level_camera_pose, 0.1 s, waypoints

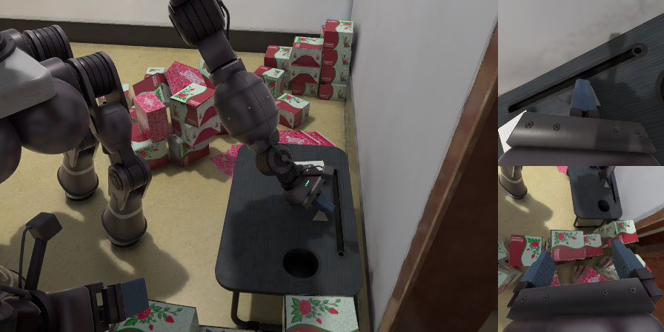R -187 467 285, 37 66 65, 91 -40 -10, 94. L 175 710 681, 71 67 -20, -55 36 -76, 0. Camera 950, -1 65 76, 100 1 0
R453617321537566565591460490094 L544678420571567480445536424000

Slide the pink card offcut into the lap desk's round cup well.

L544680420572567481446536424000
